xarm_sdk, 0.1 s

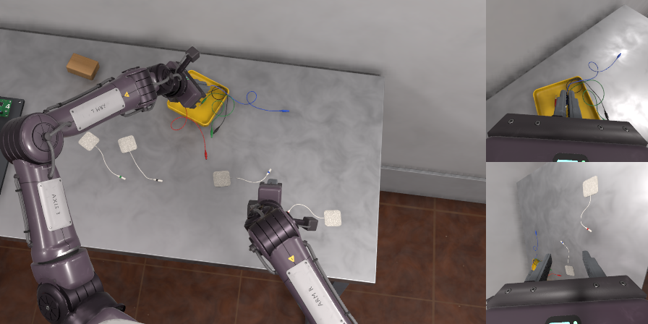R 537 148 122, 49 35 -80, -55 -59 -60, 60. L 631 488 49, 62 -7 -78, -11 -99 0, 3. Camera 62 -177 1634, 29 26 -92, 74 -67 4
right.set_servo_cartesian([536.7, 148.0, 121.7, -143.3, -5.6, -47.3])
right.set_gripper_position(465)
left.set_servo_cartesian([630.9, 487.7, 48.7, 179.9, -38.4, -6.0])
left.set_gripper_position(26)

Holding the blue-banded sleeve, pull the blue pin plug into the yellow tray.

right.set_servo_cartesian([536.8, 148.0, 121.6, -143.3, -5.6, -47.3])
left.set_servo_cartesian([630.9, 486.6, 33.3, 179.9, -38.4, -6.0])
left.set_gripper_position(2)
